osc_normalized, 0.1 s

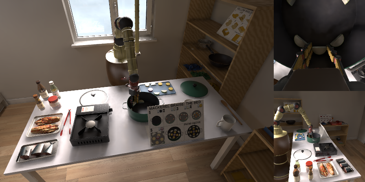R 597 57 49, 0 0 -100, 72 -69 0, 57. Base. Camera 1608 -87 1022, -76 13 -63, 17 99 -1

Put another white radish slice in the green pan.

[-0.003, 0.000, -0.021, 0.000, 0.000, 0.000, 0.18, 0.000, 0.000, 0.000]
